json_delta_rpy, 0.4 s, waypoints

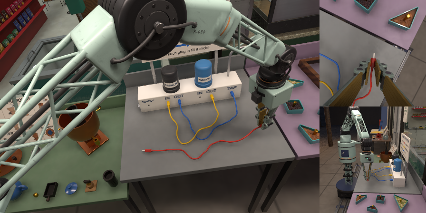R 951 447 97, 10 2 -99, 32 -95 1, 13. Camera 597 -95 832, -8 70 -71, 99 -5 -15

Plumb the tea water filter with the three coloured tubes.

{"arm": {"position": {"x": -76.2, "y": 108.2, "z": 9.4}, "rotation": {"roll": 0.3, "pitch": 0.2, "yaw": 27.2}, "grip": 0.00}}
